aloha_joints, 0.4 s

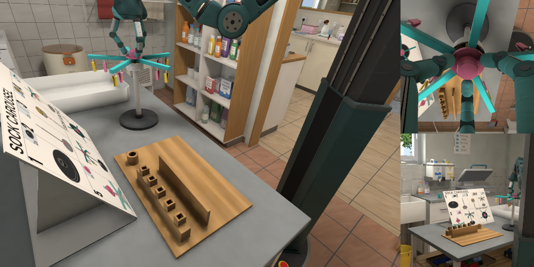R joints 4 37 86 9 -85 168, 619 -18 266, 0 0 -100, -98 -18 0, 40, tips 0 -28 152, 25 14 152, -24 14 153. Torso joints 838. Base. Camera 378 701 449, -1 -83 -56, -99 -5 9
[0.068, 0.648, 1.509, 0.165, -1.479, 2.932, 0.27, 0.000, -0.028, 0.152, 0.025, 0.014, 0.152, -0.024, 0.014, 0.153, 0.838, 0.000, 0.000, 0.000]

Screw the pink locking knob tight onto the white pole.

[0.157, 0.760, 1.285, 0.644, -1.701, 2.169, 0.27, 0.000, -0.028, 0.152, 0.025, 0.015, 0.152, -0.024, 0.014, 0.153, 0.838, 0.000, 0.000, 0.000]
